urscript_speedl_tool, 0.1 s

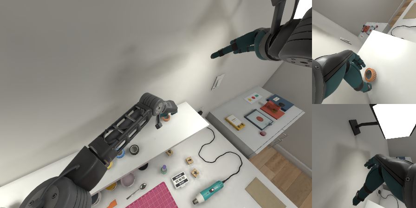R 219 168 388, -51 60 62, 76 -3 65, 96, tips 15 -12 123, 21 106 124, 4 106 125, -13 107 122. L 55 528 404, -14 94 32, -91 0 -42, 56, tips 15 -11 124, 21 -82 126, 4 -82 126, -12 -83 122. Base. Camera 930, 0 74 67, 100 0 0

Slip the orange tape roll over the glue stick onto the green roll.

speedl(in_tool([0.000, 0.000, 0.000, 0.00, 0.00, 0.00]), a=5) # right
rq_move(0) # right
set_thumb([0.000, 0.000, 0.000]) # right
set_index([0.000, 0.000, 0.000]) # right
set_middle([0.000, 0.000, 0.000]) # right
set_ring([0.000, 0.000, 0.000]) # right
speedl(in_tool([0.014, -0.001, 0.030, 0.00, 0.00, 0.00]), a=5) # left
rq_move(106) # left
set_thumb([0.000, 0.000, 0.000]) # left
set_index([0.000, 0.000, 0.000]) # left
set_middle([0.000, 0.000, 0.000]) # left
set_ring([0.000, 0.000, 0.000]) # left
set_base([0.000, 0.000, 0.00])
